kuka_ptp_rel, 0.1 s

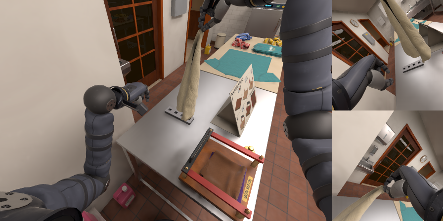R joints 81 8 -27 86 54 -82 6, 618 23 582, 34 37 -86, 59 63 50, 0, tips 16 40 124, 17 55 125, 7 45 63, -10 43 56, -22 41 51. L joints 24 12 -2 138 17 -101 7, 502 199 327, 36 -5 -93, -92 15 -36, 8, tips 15 -31 125, 15 -63 125, 7 -43 74, -10 -40 66, -21 -39 60. Torso joints 795. Base. Head 14 45. Camera 129 20 689, 69 17 -71, 24 -97 0

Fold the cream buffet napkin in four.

R: PTP_REL {A1 0.25, A2 -0.82, A3 -0.37, A4 -0.69, A5 -0.02, A6 0.39, A7 -0.16}
L: PTP_REL {A1 -0.09, A2 0.09, A3 0.22, A4 0.10, A5 0.20, A6 -0.03, A7 -0.06}
L: GRIP(7.7)
SET_base({forward 0.0, left 0.0, turn_left -0.64})
